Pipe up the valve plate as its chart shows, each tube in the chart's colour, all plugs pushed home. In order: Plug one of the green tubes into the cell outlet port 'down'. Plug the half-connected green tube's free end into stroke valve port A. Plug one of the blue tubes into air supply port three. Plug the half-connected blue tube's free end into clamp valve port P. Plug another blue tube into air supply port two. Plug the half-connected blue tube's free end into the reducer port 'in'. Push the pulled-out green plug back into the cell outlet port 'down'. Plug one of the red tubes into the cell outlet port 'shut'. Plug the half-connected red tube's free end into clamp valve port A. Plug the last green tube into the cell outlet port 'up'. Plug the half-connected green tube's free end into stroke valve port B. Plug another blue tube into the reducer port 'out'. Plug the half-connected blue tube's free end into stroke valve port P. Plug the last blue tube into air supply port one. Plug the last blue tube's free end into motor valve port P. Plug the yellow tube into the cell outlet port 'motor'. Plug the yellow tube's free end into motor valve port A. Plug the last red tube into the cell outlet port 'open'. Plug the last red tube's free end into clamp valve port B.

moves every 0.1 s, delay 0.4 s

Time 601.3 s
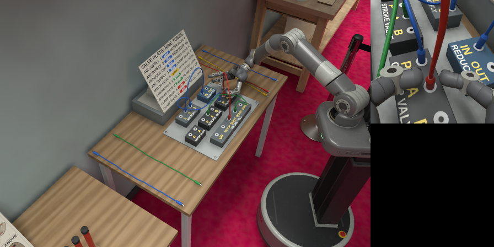C547 R558850638431552449441500581018t500477658i530624657m500519660r470624657e630743609

hold
hold
R509490506
R520478514
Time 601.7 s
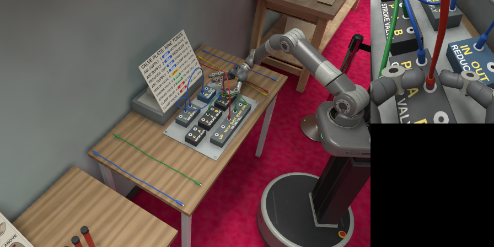C547 R558850638431552449441500581016t500479658i530624657m500519660r470624657e630743609

R529468522
R533463525e518481504
R528462521
R520463515
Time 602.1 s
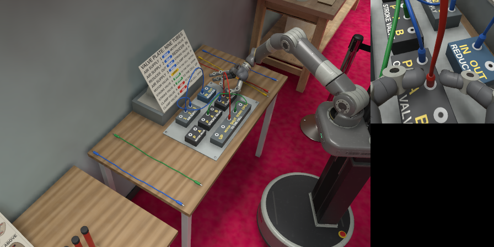C547 R562845641431552449441500581016t500480658i530624657m500519660r470624657e633740610

R510469508
R504477503
R500488500
hold
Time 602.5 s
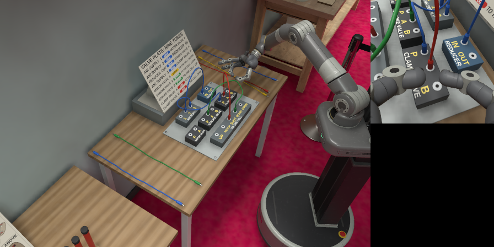C547 R574829650431552450441500581016t500480658i530624657m500519660r470624657e641731611

hold
hold
hold
hold
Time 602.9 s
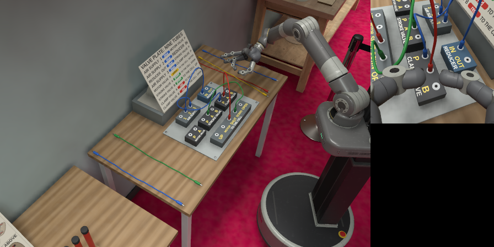C547 R575823651431552449441500581016t500480658i530624657m500519660r470625657e642727610

hold
R499484497503503496500
R497466493506506492500
R494452488508508489500
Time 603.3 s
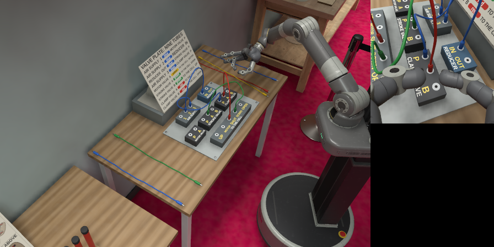C547 R575823651431552449441500581016t500480658i530624657m500519660r470625657e642727610

R492448485509509486500
R488449480509511484500
R484453473508511484500
R481460467507511484500e507464443
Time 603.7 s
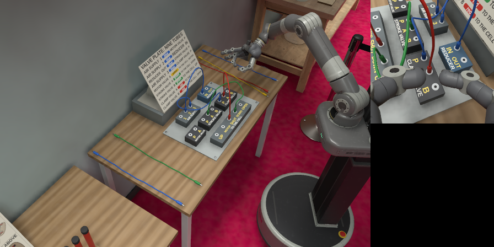C547 R574810648433562459448500585016t500480658i530624657m500519660r470625657e640712598

R478472464506511485500e512471453
R476480461506511485500e508479457
R474488458505511485500
R473494455504512485500
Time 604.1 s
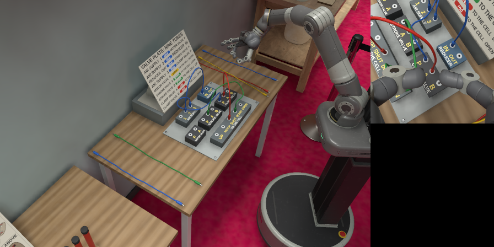C547 R568790638444580478463500593016t500480658i530624657m500519660r470625657e641693571

R473498453503513485500
R473499451502513484500
R474500447502514484500
R474501443501515485500
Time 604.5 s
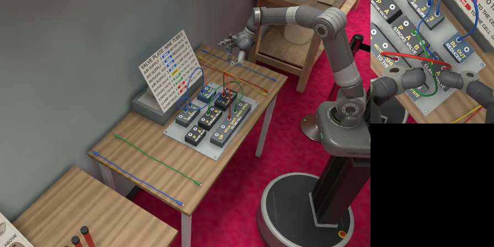C547 R557785620461592492481500598016t500480658i530624657m500519660r470625657e642686553

R476501440500516485500
R479501439499516486500
R481501439498516488500
R483502439498516490500
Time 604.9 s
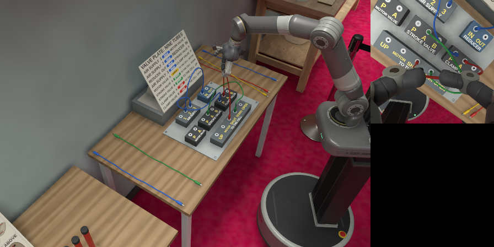C547 R546784597481598500504500600016t500480658i530624657m500519660r470625657e634689538

R485505440497516491500
R486513441497516492500
R487524446497515494500e481523476
R489538455497515495500
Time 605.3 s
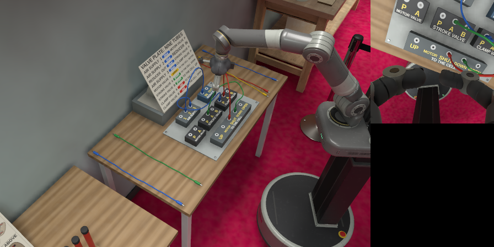C547 R538785571499600501529500596016t500480658i530624657m500519660r470625657e625696526

R492549467497515497500
R495557482497514498500
R499561493498513499500
R500563499499512500500
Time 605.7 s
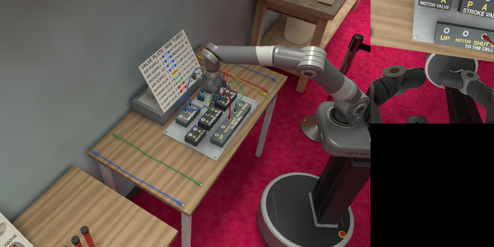C547 R532795547509600496552499585016t500480658i530624657m500519660r470625657e616706516

R500561501499511500500
R500554502499510501500
R501545502500507501500
R501533501
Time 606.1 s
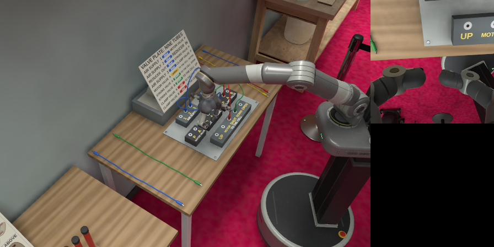C547 R531821541511599491568499573016t500480658i530624657m500519660r470625657e608717512

R500521501
R500510501500500501500
hold
hold
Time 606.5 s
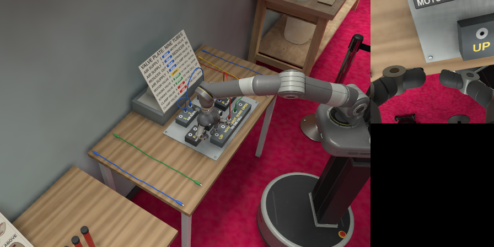C547 R531842541510599489576499565016t500480658i530624657m500519660r470625657e603727511

hold
B501500502
B509500513
B521501531
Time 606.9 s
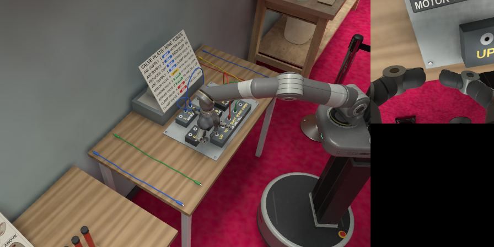C547 R531844542509599489576500565016t500480658i530624657m500519660r470625657e602728511

R498502498 B532501547
R498502497 B539502555
R500500499 B540502558
B536502553
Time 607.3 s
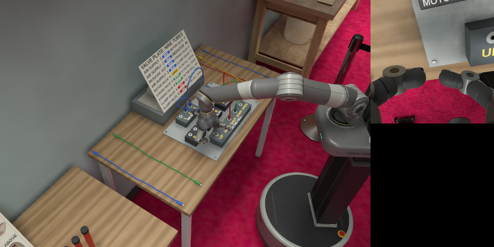C547 R527844534509599489573501569016t500480658i530625657m500519660r470625657e599728507

B528501541
B517501524
R501499503
R501499504
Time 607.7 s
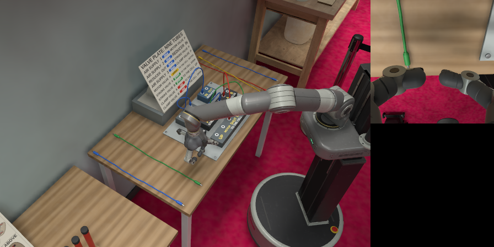C547 R512844503511599492560500580016t500480658i530624657m500519660r470625657e589728489

hold
hold
hold
hold
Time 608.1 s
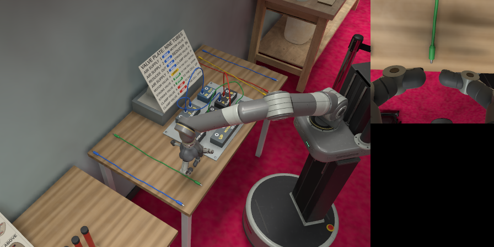C547 R509844496512599492556500583016t500480658i530624657m500519660r470625657e586728485

R500499500
hold
hold
hold
